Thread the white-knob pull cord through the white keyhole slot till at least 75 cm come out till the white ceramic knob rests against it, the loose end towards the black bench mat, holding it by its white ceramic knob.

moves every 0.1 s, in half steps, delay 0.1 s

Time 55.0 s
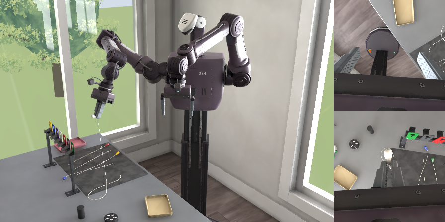C521 R422662657472591469427500568007e425586749 L515645630500600500401500511110e578557686

R489590543512518486500
R482586549512516487500
R475580557509514489500
R466572562509512489500
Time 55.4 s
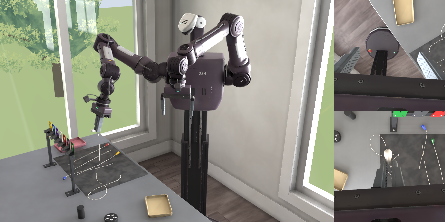C521 R419682666478596482437500578007e422590747 L515645630500600500401500511110e578557687

R454556565505508493500
R442540567503504497500
R433522568501502498500
R429508564
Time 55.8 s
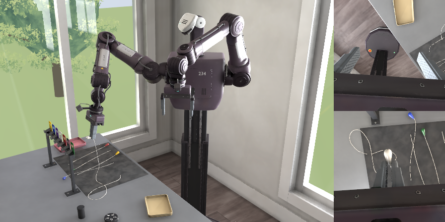C521 R408696679483598488442500582007e424588751 L515645630500600500401500511110e578557687

R424496553
R424488542
R431486526
R442486511
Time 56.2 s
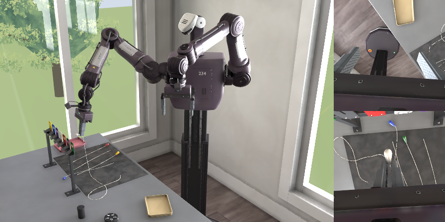C521 R392696691484598488442501582007e429584756 L515645631500600500401500511110e578557686

R457490500
R470494494
R487496495
hold
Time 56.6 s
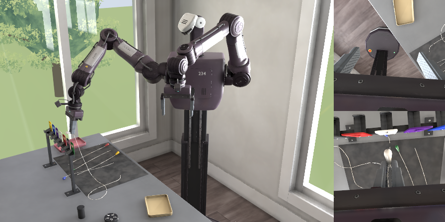C521 R381695691484598488442501582007e427585754 L515645630500600500401500511110e578557686

hold
hold
hold
hold
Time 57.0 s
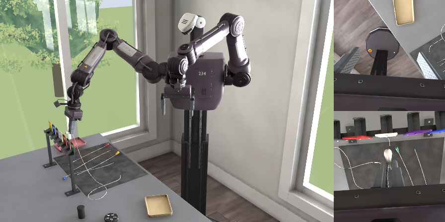C521 R381694691483598488442500582007e427586754 L515645631500600500401500511110e578557687

hold
hold
hold
hold
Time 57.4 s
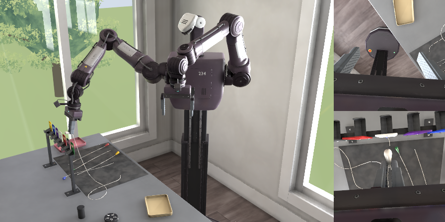C521 R380695691483598488442500582007e427586754 L515645630500600500401500511110e578557686

hold
hold
hold
hold
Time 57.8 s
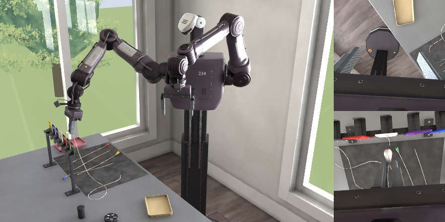C521 R381695691483598488442500582007e427586754 L515645630500600500401500511110e578557686

hold
hold
R493500497
R483502489
R483502489
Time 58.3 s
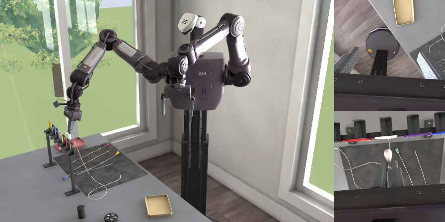C521 R379695690483598488442500582007e427586753 L515645631500600500401500511110e578557686

R487500490
R490498494
R493498495
R493496495499502502500
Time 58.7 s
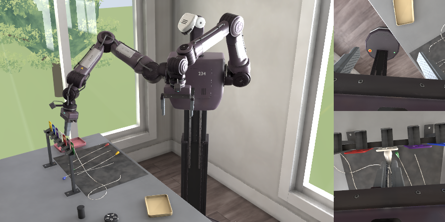C521 R376695688483598488442500582007e424588751 L515645630500600500401500511110e578557686

R493496495
R492496494
R492494494
R493496495
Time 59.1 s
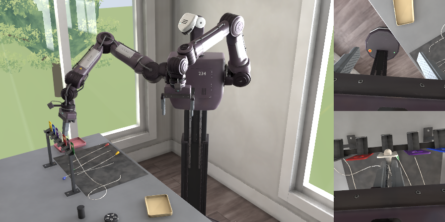C521 R373695686483598488443500582007e423589749 L515645630500600500401500511110e578557687

R495498496
R498498499
R501498503
R503500503
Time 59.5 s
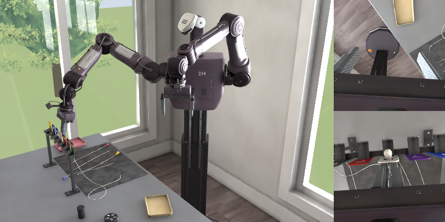C521 R372695685483598488443500582007e422590748 L515645630500600500401500511110e578557687

hold
hold
hold
hold
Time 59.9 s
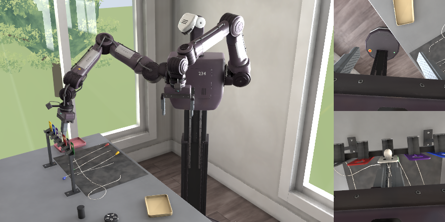C521 R372695685483598488443500582007e422590748 L515645630500600500401500511110e578557687

hold
R502498501
hold
R501498503
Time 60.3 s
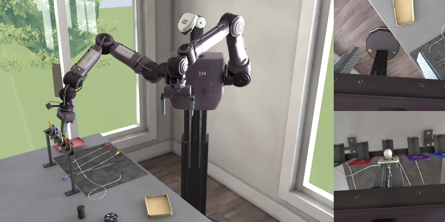C521 R372695685483598488443500582007e422590748 L515645630500600500401500511110e578557687

hold
hold
R501498503500500500512
hold
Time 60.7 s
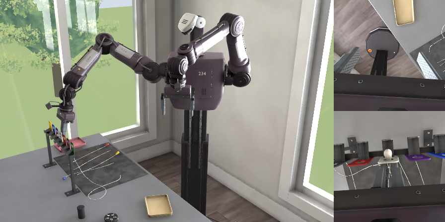C521 R372695685483598488443500582007e422590748 L515645630500600500401500511110e578557687

hold
hold
hold
hold
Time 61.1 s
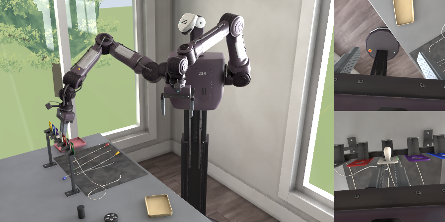C521 R372695685483598488443500582019e422590748 L515645630500600500401500511110e578557687

hold
hold
hold
hold
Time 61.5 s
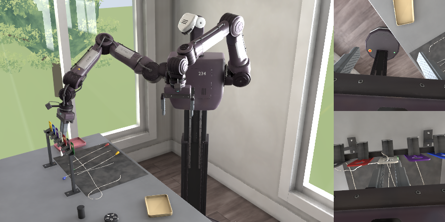C521 R372695685483598488443500582019e422590748 L515645630500600500401500511110e578557687

hold
hold
hold
hold
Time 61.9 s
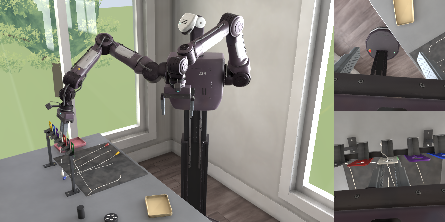C521 R372695685483598488443500582019e422590748 L515645630500600500401500511110e578557687

hold
hold
hold
hold
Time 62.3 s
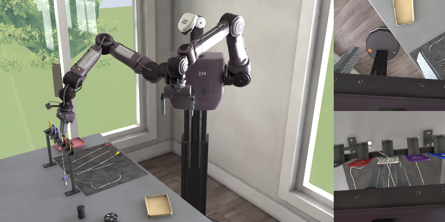C521 R372695685483598488443500582019e422590748 L515645630500600500401500511110e578557687

hold
hold
hold
hold
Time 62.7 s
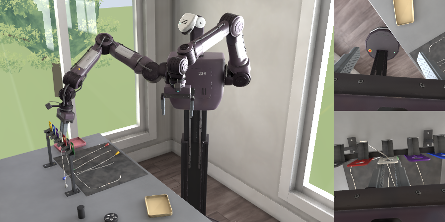C521 R372695685483598488443500582019e422590748 L515645630500600500401500511110e578557687

hold
hold
hold
hold
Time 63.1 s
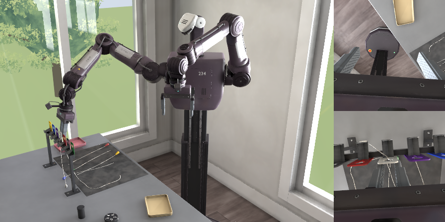C521 R372695685483598488443500582019e422590748 L515645630500600500401500511110e578557687

hold
hold
hold
hold
